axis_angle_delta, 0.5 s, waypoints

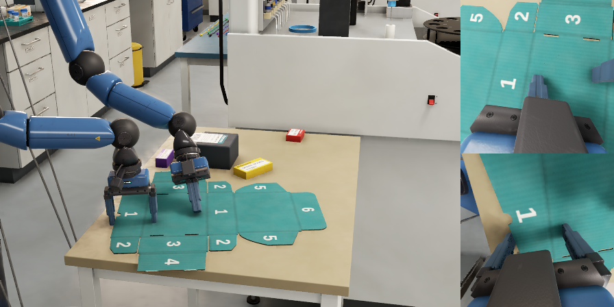R 405 -70 14, 4 1 -100, 97 25 4, 94. L 549 4 21, 30 -54 -79, -95 -25 -19, 0. Base. Camera 950 -1414 746, -20 91 -37, 98 21 -1

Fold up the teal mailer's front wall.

right position: 1.0 0.2 2.4; rotation: 0.23 -0.97 -0.01 10.3
left position: -1.0 -0.2 -1.6; rotation: 0.12 0.98 -0.17 1.5; gripper: 0.0
base: 0.0 0.0 0.0
